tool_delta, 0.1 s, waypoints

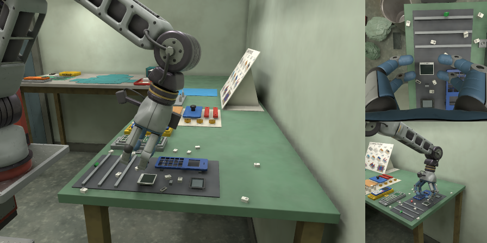R -100 260 528, -37 93 4, 11 0 99, 44, tips 18 -30 131, 18 29 131, -18 29 131, -18 -29 131. Base. Camera 1141, 0 31 95, 100 0 0

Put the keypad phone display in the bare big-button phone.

R496500511500500501501t500500500i500500500m500500500r500500500 B500500500
